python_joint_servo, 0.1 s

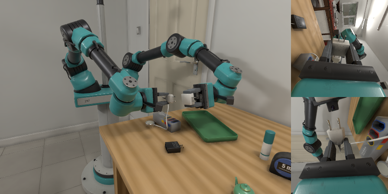R joints -10 65 65 73 72 -48, 699 110 132, -10 99 -7, 24 -5 -97, 25. L joints 9 65 48 71 84 -38, 804 157 156, 12 -99 0, -24 -3 97, 40. Camera 1285 -228 351, -88 38 -30, 40 92 0
right.servo_j([-0.176, 1.142, 1.140, 1.279, 1.256, -0.845])
right.gripper.move(0.025)
left.servo_j([0.156, 1.131, 0.829, 1.235, 1.462, -0.669])
left.gripper.move(0.040)

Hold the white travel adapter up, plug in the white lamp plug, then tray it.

right.servo_j([-0.182, 1.189, 1.065, 1.324, 1.313, -0.839])
right.gripper.move(0.000)
left.gripper.move(0.030)
